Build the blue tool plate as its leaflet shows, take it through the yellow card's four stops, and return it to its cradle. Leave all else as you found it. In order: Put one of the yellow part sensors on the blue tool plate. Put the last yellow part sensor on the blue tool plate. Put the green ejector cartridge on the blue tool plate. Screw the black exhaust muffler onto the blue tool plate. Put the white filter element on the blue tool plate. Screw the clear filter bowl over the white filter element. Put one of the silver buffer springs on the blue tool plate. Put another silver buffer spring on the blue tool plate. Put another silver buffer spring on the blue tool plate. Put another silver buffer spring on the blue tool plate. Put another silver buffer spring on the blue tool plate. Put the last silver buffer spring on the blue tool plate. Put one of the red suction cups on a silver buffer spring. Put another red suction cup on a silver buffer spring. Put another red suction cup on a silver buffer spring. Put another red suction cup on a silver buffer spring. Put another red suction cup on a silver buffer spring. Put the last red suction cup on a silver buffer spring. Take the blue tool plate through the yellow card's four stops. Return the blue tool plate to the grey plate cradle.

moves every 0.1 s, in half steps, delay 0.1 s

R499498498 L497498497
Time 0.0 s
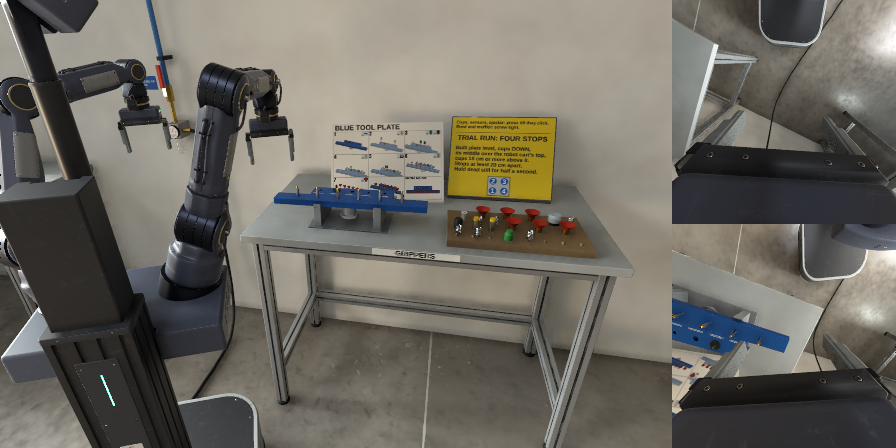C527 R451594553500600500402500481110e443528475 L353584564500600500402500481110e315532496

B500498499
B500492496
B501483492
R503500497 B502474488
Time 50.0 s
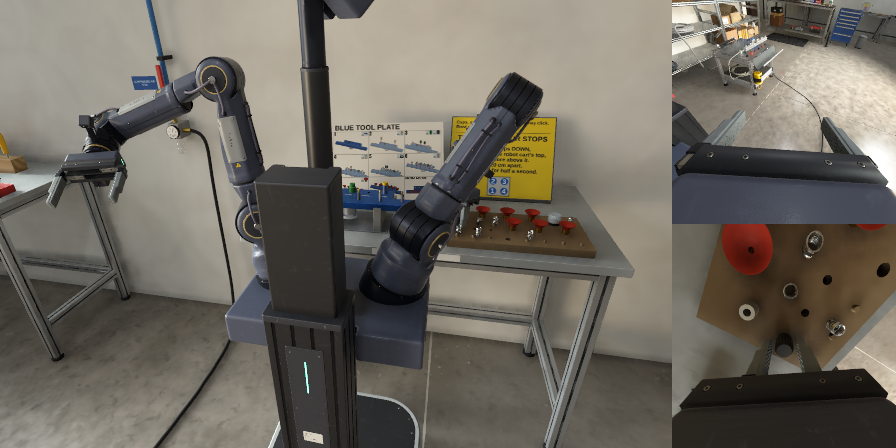C527 R593646536500600500537500407036e596540474 L370576443510541409401500489110e437525494

hold
R502500499
R502500499
hold
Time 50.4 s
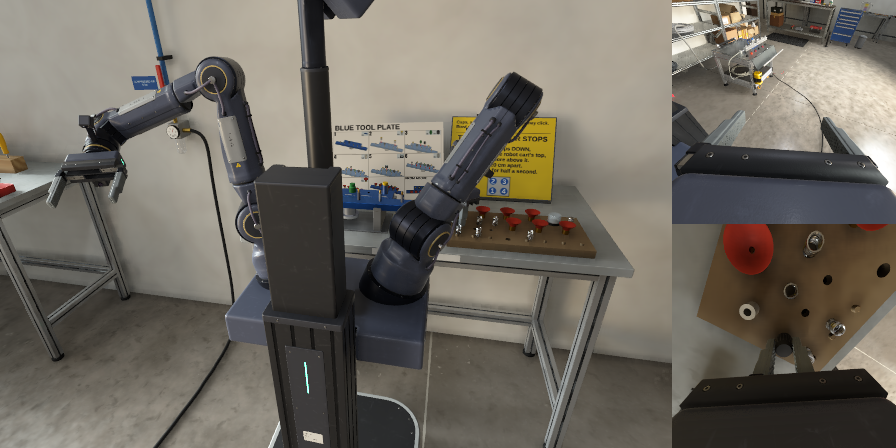C527 R593646536500600500538500407024e596540474 L370576443510541409401500489110e437525494

hold
hold
hold
R499500498
R497502500
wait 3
R499484498
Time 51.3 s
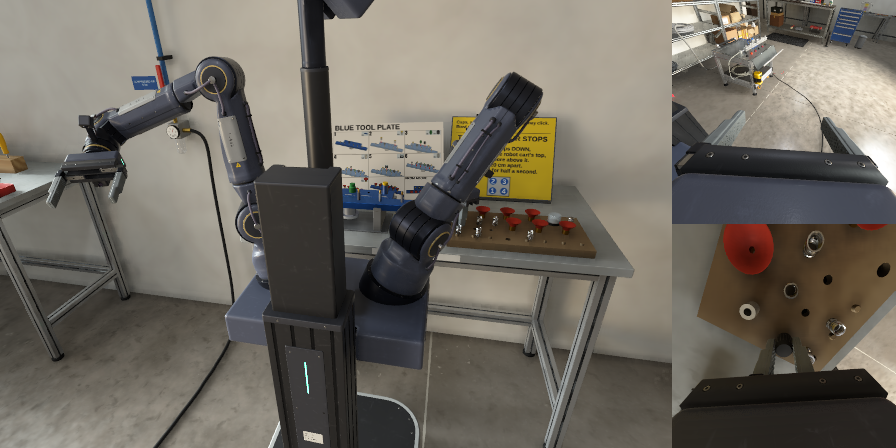C527 R593646537500600500537500407023e596540474 L370576443510541409401500489110e437525494

R499464498
R500442500
R498432501500498500500
R488436504500484500500
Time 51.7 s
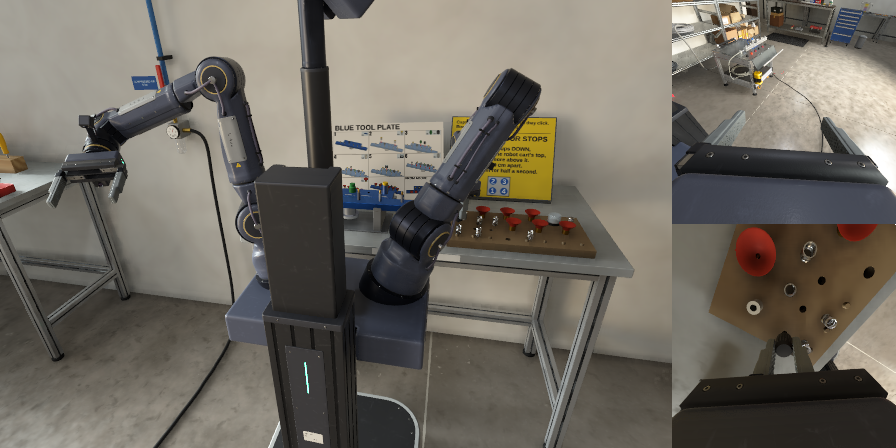C527 R593637537500600500538500407023e593538471 L370576443510541409401500489110e437525494

R475444510500470500500
R457450520500464500500
R445454527500462500500
R437458530499462498500e506506521
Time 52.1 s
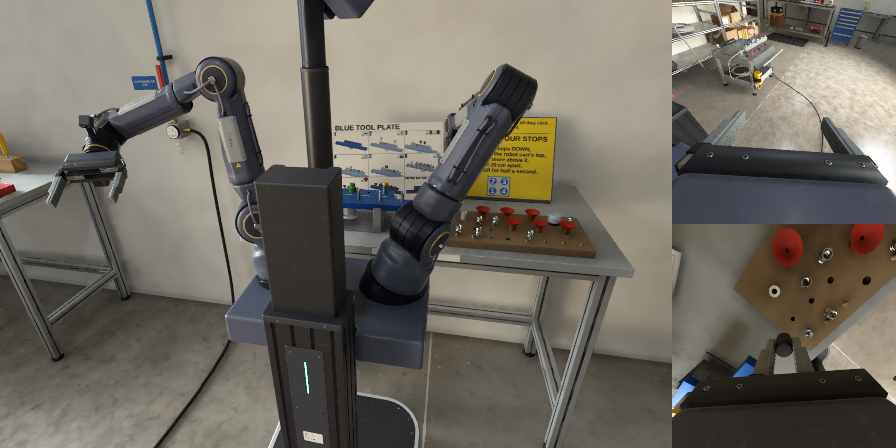C527 R587626540500600500555500417023e590535468 L370576443510541409401500489110e437525494

R436460532500462500500
R436462532498464501500
R433462531500462500500
R434466530500462500500
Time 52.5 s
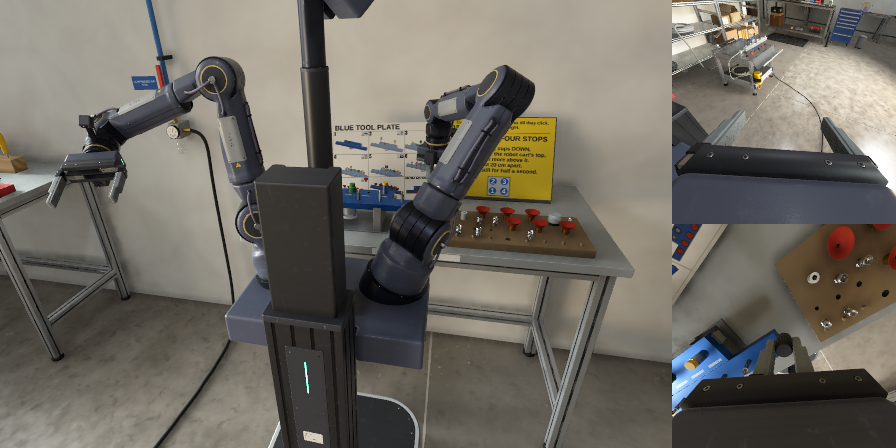C527 R573618547500600500576500435023e591537473 L370576443510541409401500489110e437525494

R433470531501462502500
R432482534501464502500
R430492534500464500500
R428498535500464500500
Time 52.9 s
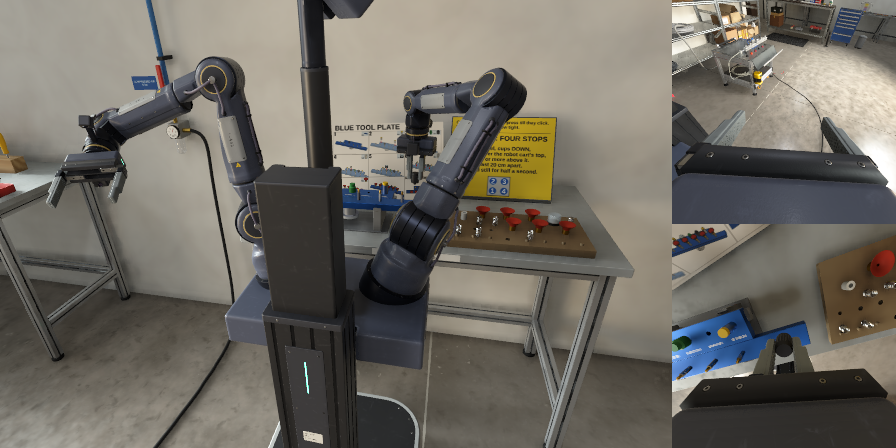C527 R559613554500600500591500458023e591539482 L370576443510541409401500489110e437525494

R424500536500462500500
R428500535501462502500
R425498535501462502500
R425498535501462502500
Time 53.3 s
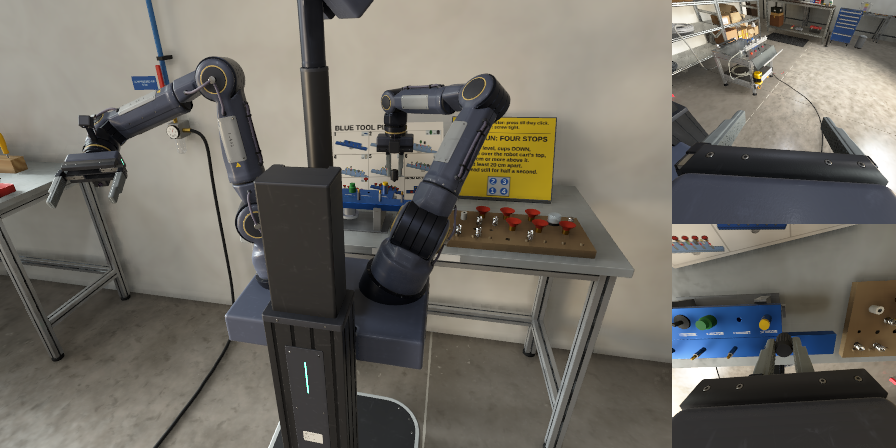C527 R544613562500600500599500484023e588544496 L370576443510541409401500489110e437525494

R427500534502462499500
R431508533500464500500
R437518530500462500500
R463532517501464502500
